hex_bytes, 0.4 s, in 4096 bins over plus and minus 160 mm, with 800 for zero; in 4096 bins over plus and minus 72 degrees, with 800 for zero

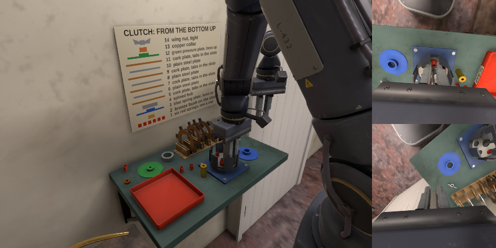R 247 275 632, 0 100 0, -99 0 -14, 15. L 120 353 503, 0 100 0, -78 0 -62, 10. Base. Camera 408, -2 43 90, 100 4 0

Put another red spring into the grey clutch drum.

800800800800800800DD58017FB82A800800800FEF800800800
